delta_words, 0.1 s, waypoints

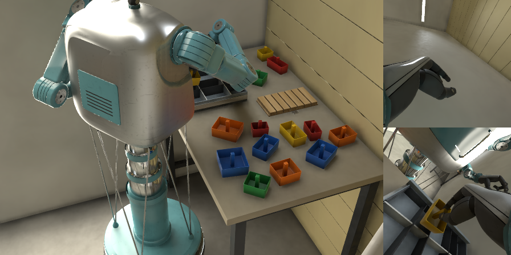R -33 975 1599, -22 97 12, -93 -17 -32, 2, tips 15 34 124, 16 57 126, 6 45 63. L -265 816 1690, 60 10 80, -6 99 -9, 11, tips 15 -29 124, 15 -65 125, 6 -44 74. Base. Camera 1107, -2 62 78, 100 3 0

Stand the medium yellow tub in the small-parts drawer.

R left 2 down 19 tipaway 0 close 2t501509497i502490496m500500500 L right 0 open 1t500499500i500500500m500500500 B500500500
